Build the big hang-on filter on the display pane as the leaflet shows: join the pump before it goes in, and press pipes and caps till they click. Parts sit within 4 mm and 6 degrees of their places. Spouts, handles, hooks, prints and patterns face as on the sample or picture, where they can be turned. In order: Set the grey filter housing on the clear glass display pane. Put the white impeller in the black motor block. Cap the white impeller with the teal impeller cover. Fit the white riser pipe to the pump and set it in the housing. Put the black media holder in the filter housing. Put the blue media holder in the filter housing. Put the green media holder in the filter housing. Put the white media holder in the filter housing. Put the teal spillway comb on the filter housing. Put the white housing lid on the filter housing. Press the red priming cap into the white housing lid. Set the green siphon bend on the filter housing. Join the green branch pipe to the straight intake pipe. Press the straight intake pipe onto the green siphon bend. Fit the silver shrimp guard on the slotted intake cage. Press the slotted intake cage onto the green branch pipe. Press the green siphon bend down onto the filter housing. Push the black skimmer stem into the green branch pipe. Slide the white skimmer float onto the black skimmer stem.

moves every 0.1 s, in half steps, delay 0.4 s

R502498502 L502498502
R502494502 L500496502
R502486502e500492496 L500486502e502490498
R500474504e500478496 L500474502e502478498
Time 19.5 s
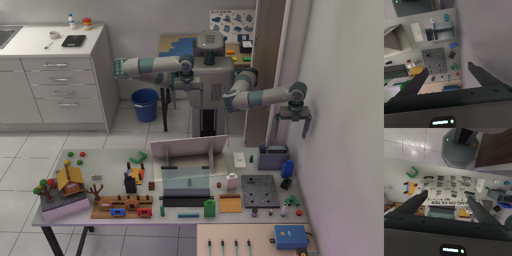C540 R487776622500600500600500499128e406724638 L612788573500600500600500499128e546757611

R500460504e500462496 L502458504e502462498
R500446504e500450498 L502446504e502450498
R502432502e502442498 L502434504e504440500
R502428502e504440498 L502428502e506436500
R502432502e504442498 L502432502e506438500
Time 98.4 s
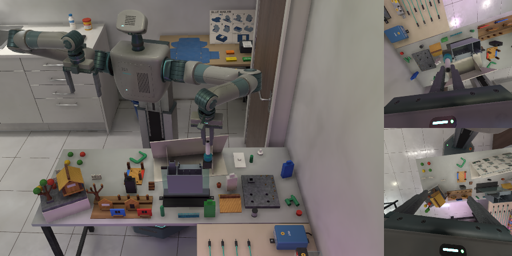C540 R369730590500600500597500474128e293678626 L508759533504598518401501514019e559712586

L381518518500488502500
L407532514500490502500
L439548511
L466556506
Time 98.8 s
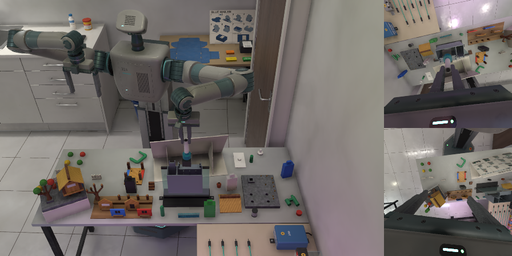C540 R369730590500600500597500474128e293678626 L484759535502598518400501505019e549707577

L487552505
L495542505e499514494
L499528504
L499516502
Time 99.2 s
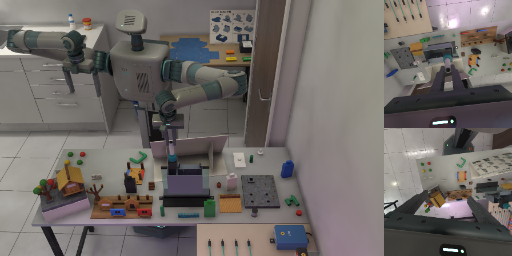C540 R369730590500600500597500474128e293678626 L469765537501598519400501500019e541705571

L499506502
hold
hold
hold
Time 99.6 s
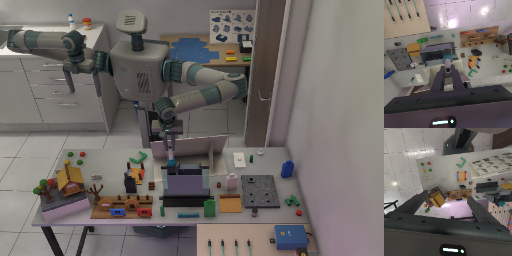C540 R369730590500600500597500474128e293678626 L468772537500598519400500500019e540708569

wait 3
L499498506
L498502509
L499504513
L499504513
hold
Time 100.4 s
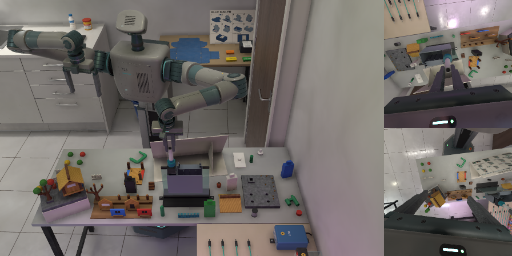C540 R369730590500600500597500474128e293678626 L468773537500598519400500500019e540708569

hold
hold
hold
hold
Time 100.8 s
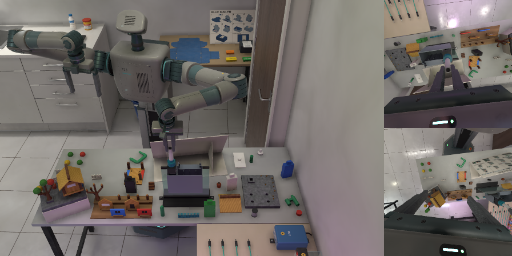C540 R369730590500600500597500474128e293678626 L468774538501598519400500500019e541709570

L499498504
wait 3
L499500504
L499502504
L497508505
L497510503
L499510502
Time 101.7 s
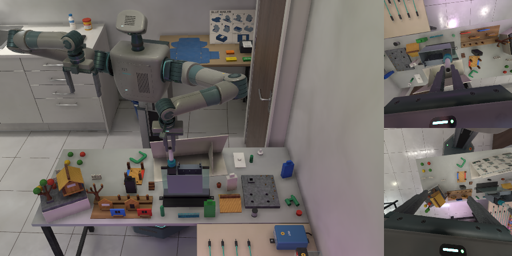C540 R369730590500600500597500474128e293678626 L468774539500598518400500500019e541709570

L499508502
hold
L499500504
hold
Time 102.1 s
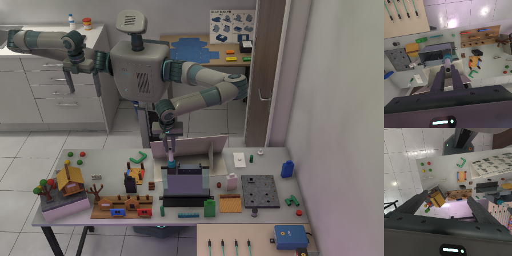C540 R369730590500600500597500474128e293678626 L468776539500598518400500500019e541710570

hold
L499508504
L499520504
L499540504
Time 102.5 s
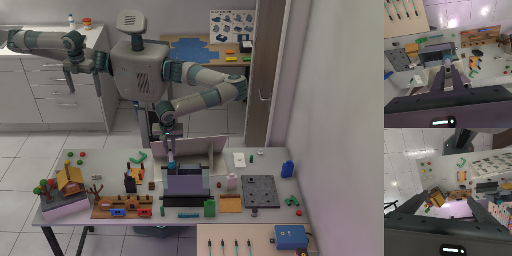C540 R369730590500600500597500474128e293678626 L468777539500598518400500500019e541710569

L499554504
L499566504
L499572506
L499572506e498530490
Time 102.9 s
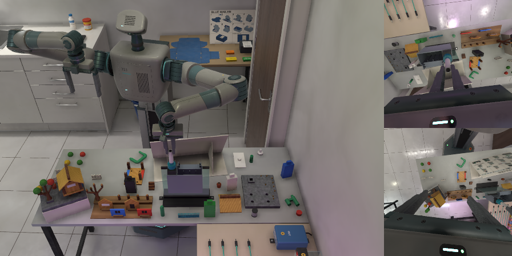C540 R369730590500600500597500474128e293678626 L468779539501598518400501500019e541711569

L499572506e496526491
L499568504
L499566504
L499554504
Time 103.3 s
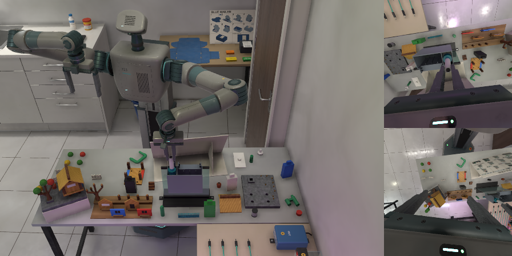C540 R369730590500600500597500474128e293678626 L468790539501598519400501500019e542716568

L499542504
L499528504
L499518502
hold
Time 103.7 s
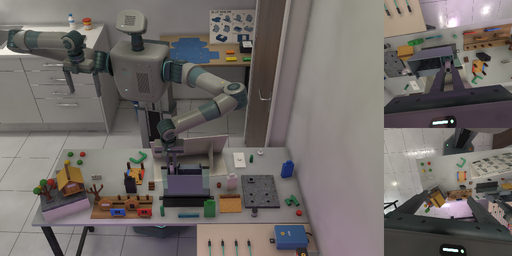C540 R369730590500600500597500474128e293678626 L468803539501598519400501500019e541721567

L499502502
hold
hold
hold
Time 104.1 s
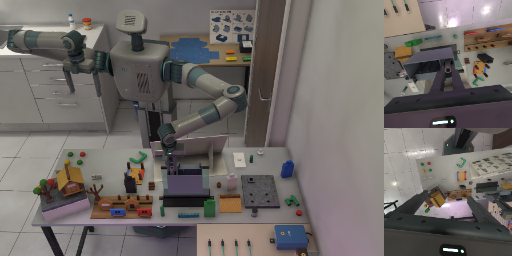C540 R369730590500600500597500474128e293678626 L468807540500598519400500500019e541723566

hold
L500500502
hold
hold
L499500504500500500518
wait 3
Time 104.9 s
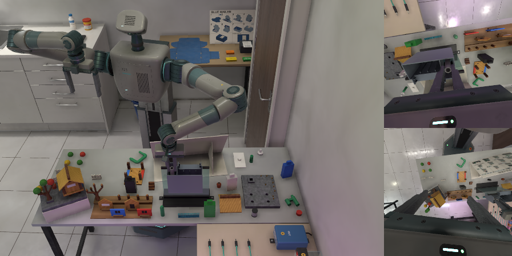C540 R369730590500600500597500474128e293678626 L468807539500598519400500500019e541723566

L499492502
L499482502
L499462502
L500440502
L495422503498500499500
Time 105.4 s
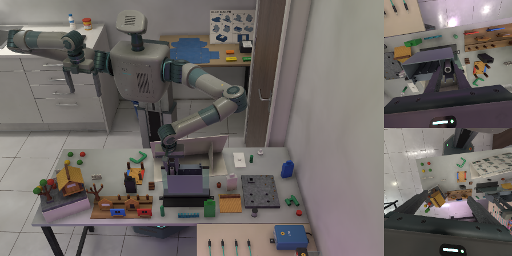C540 R369730590500600500597500474128e293678626 L468807540500598519400500500037e541723566

L483412508e488454501
L463418517498500499500
L439434527496500499500
L412456538494500499518
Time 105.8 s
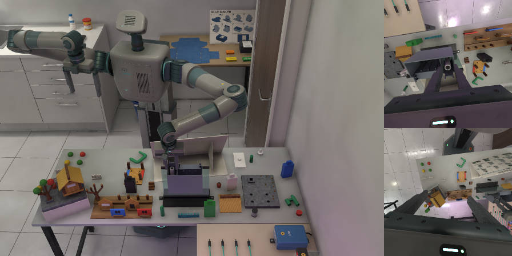C540 R369730590500600500597500474128e293678626 L468803540500598519400500500037e542722567

L390476545494500499500
L378496550492500502500
L379516552492500502500e404484453
L387540550492498502500
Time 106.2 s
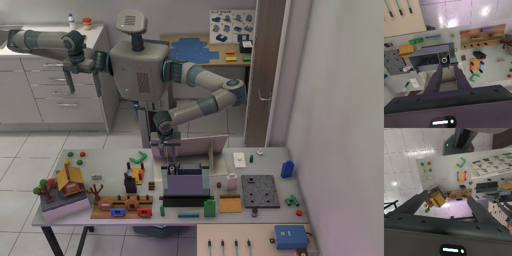C540 R369730590500600500597500474128e293678626 L462789542501599517400501500040e537713565

L397562543492498502500
L407586539492500502500
L416602535492500502500
L420610534490500502500
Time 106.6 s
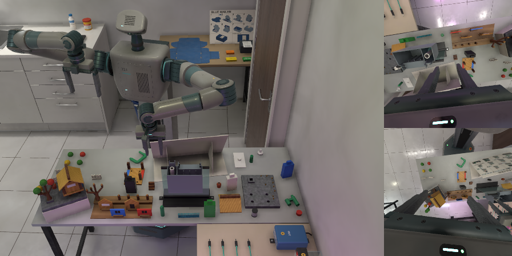C540 R369730590500600500597500474128e294678626 L446789548501599513400501500055e527711560

L422614533490500502500e403556464
L424616533490500502500e402556468
L426616532490500500500e396564472
L431608529e406568477
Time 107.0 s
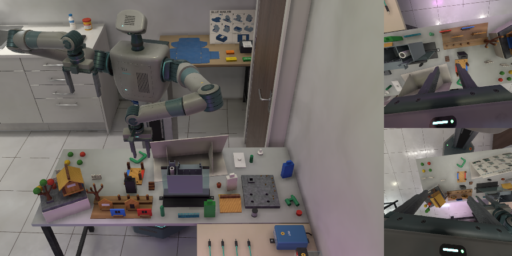C540 R369730590500600500597500474128e293678626 L428803555501600508400501499055e508716551

L441598527492500502500
L456582521
L471562515
L483542508
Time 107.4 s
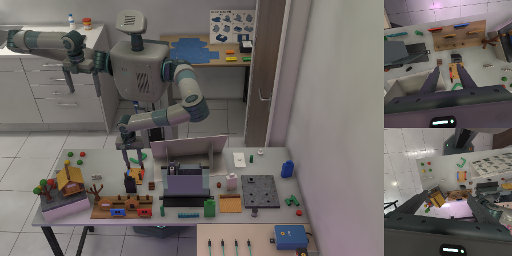C540 R369730590500600500597500474128e294678626 L416822560501600503400501499055e492725546

L493526504498500500500
L499516502
hold
hold
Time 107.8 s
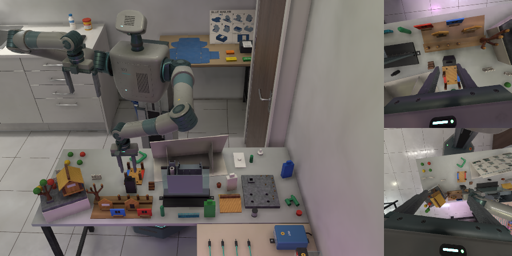C540 R368730590500600500597500474128e294678626 L409834563501600501400501499055e485732545

hold
hold
hold
hold
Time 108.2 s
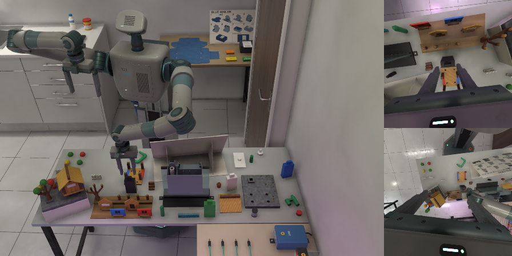C540 R368730590500600500597500474128e294678626 L408838563501600500400501499055e483735545

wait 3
L502496501
hold
hold
L502498501
hold
hold
L502512501500502500500
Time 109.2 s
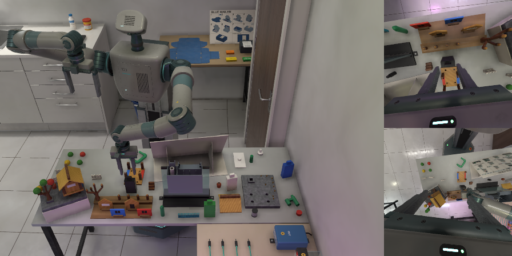C540 R368730590500600500597500474128e293678626 L408838563500600500400500499055e483735545

L502526501500504502500
L502542501
L502550501499504502500e490532500
L500546502e490528500
L500534502e488520501
Le496516501
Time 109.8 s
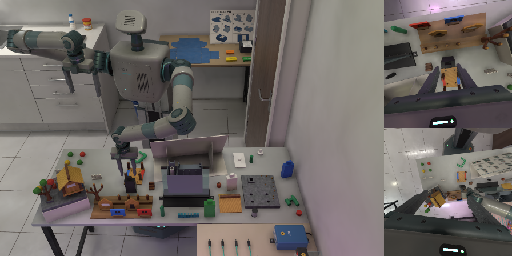C540 R368730590500600500597500474128e293678626 L408840563500600500400500501055e483736545

L500510502
L500502502500500500500
hold
hold
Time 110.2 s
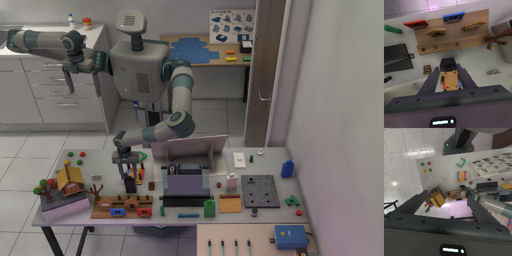C540 R368730590500600500597500474128e294678626 L408847562500600500400500502055e482741545

L500498502500500500460
L500498502500500500460
L502498501500500500460
L502498501500500500475
hold
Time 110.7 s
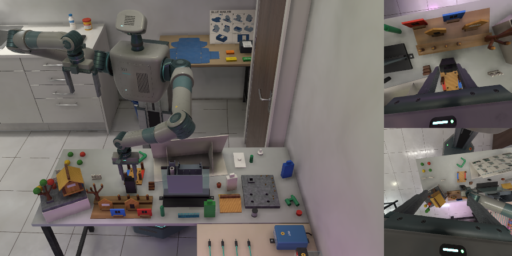C540 R368730590500600500597500474128e293678626 L408848563500600500400500502055e482742545

L500490502
L500480502
L504462501
L508444500500496500500
L520424497500488500500
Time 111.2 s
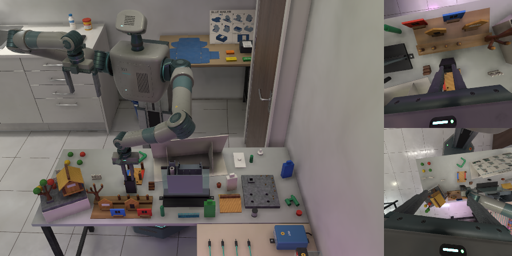C540 R368730590500600500597500474128e293678626 L408848563500600500400500502024e482742545

L532406494500480500500e540434505
L547394491500470500500
L561384487500462500500
L569382486502456500500
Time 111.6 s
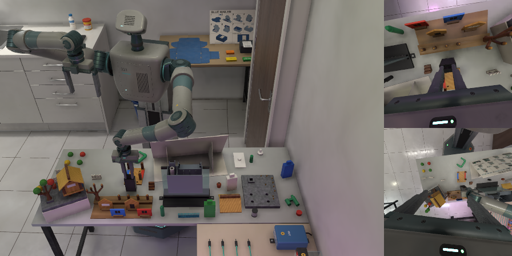C540 R368730590500600500597500474128e293678626 L409843562500600500400500502024e483739545

L572378485502454500500
L574378484501454498500e590422534
L574378484501452498500e586424539
L574378484501452498500e585428543
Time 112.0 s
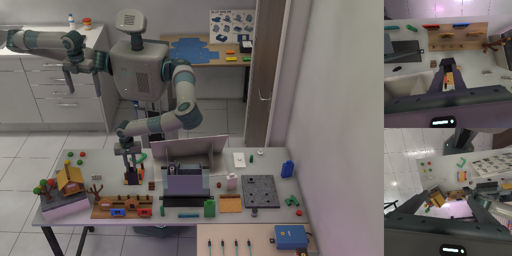C540 R368730590500600500597500474128e293678626 L415828561499600499401499487024e492728546

L574378484500452498500e585434547
L574378484500452498500e582438550
L574378484500452498500e579444553
L574378484502452500500e575448556
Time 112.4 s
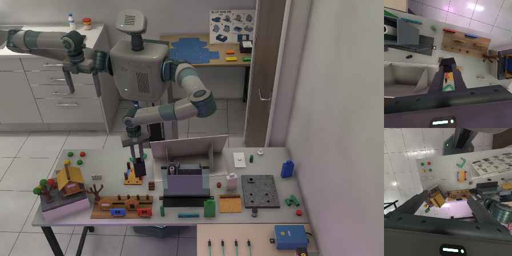C540 R369731590500600500597500474128e293678626 L426808558499600500407499462024e508715551

L574380484502452500500
L578390483500452500500
L584406482500452498500
L596434479500452498500
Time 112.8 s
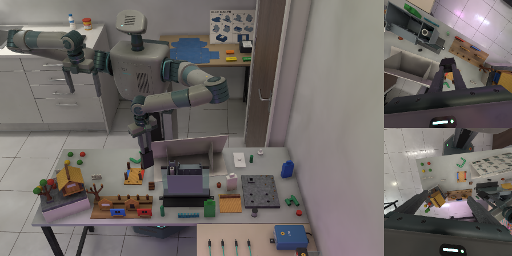C540 R369730590500600500597500474128e293678626 L438789555500600500421500439024e522705559

L607462476501452498500
L621490473501452498500
L628510469500452498500e586540557
L632522468500452498500e584546560
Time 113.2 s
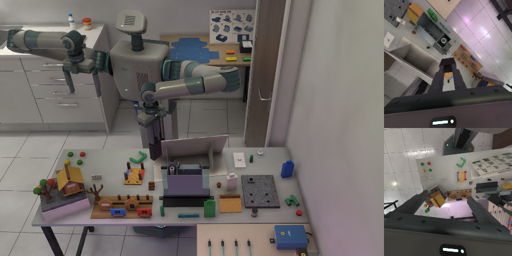C540 R369730590500600500597500474128e293678626 L451771552499600500440500420024e534699569

L633526470500452498500e579550561
L625532472500454498500e569552557
L615534474500458498500
L592538480500468498500
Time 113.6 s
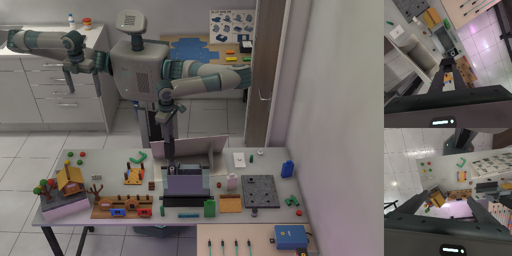C540 R369730590500600500597500474128e293678626 L469767547500600501464501407024e548702578

L567540486500476498500
L539538493500486498500
L520532497
L506522501
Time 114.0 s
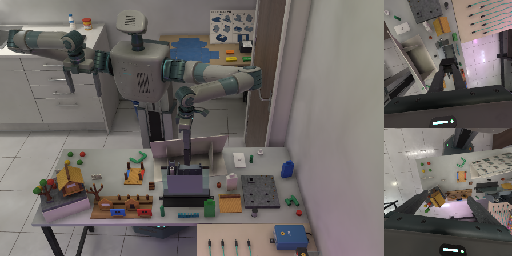C540 R369730590500600500597500474128e293679626 L490772542500600501489501401024e561711588

L500512502
hold
hold
hold
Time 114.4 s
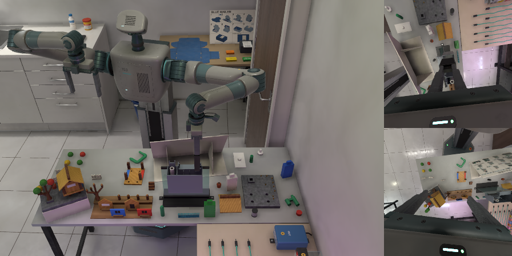C540 R369730590500600500597500474128e293679626 L499779539500600501499501400024e565717592

hold
hold
hold
hold
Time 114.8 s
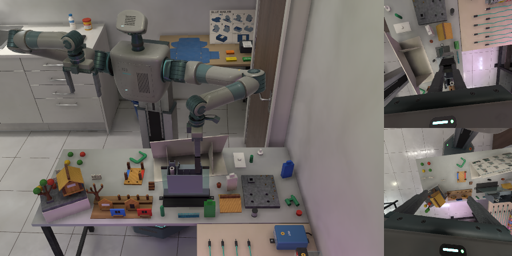C540 R369730590500600500597500474128e293679626 L499781539500600501499501400024e565717592

hold
hold
L495498505
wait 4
L497502505
L495510505
L499520502
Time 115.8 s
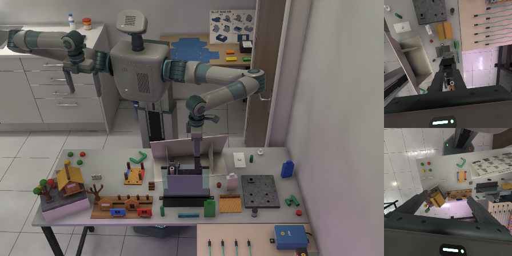C540 R369730590500600500597500474128e293679626 L499781540500600501499501400024e565717592

L502528501
L508528498
L510524498
L508520498
L504518501
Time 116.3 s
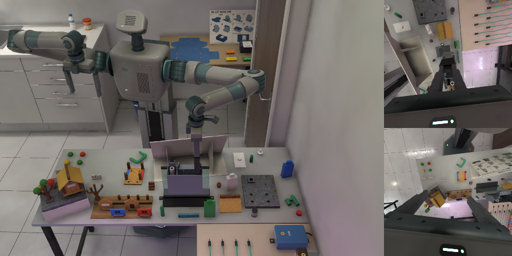C540 R369730590500600500597500474128e293679626 L498782540500600501499501400024e565717592

L502518501
L500518502
L500518502
L501514504
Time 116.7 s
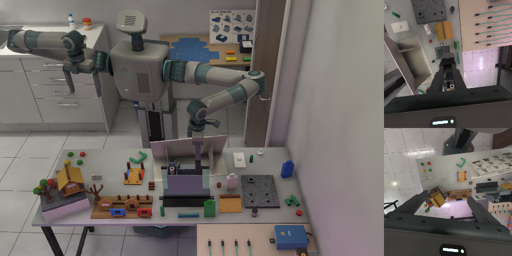C540 R369730590500600500597500474128e293679626 L500787539500600501500501400024e566720592

L499508504
hold
hold
hold
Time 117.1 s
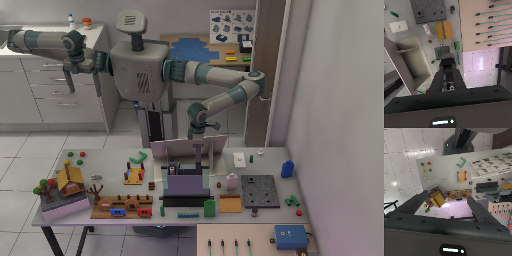C540 R369730590500600500597500474128e293679626 L500790539500600501500501400024e566721592

L497508503
L497520503e497500495
L497540505e497502495
L497554505e499512494
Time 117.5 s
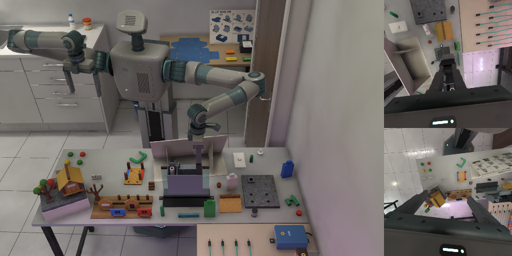C540 R369730590500600500597500474128e293679626 L500791539501600501500501400024e566721592

L497564505e496516491
L497568505
L497566505
L497562505
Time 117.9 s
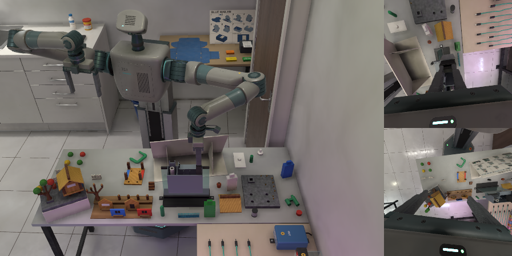C540 R369730590500600500597500474128e293678626 L500796539501600501500501400024e566721592

L497552505
L497542505
L497528505
L497518505
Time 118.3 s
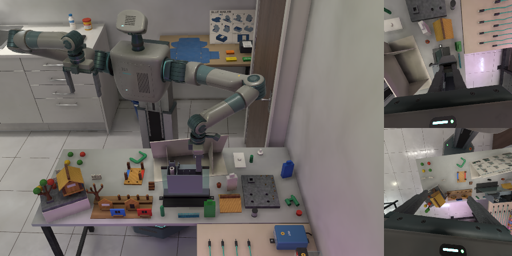C540 R369730590500600500597500474128e293679626 L500807539501600500500500400024e566724591

hold
hold
L499500504
hold
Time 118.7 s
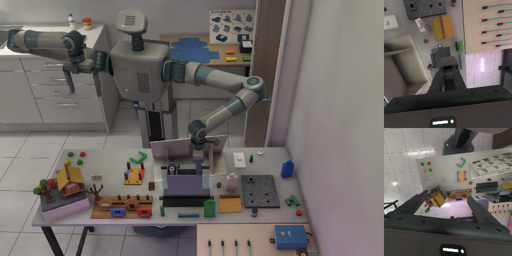C540 R369730590500600500597500474128e293678626 L500813539500600500500500400024e565726590

hold
L499500504500500500510
L499500504500500500505
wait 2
L497492503
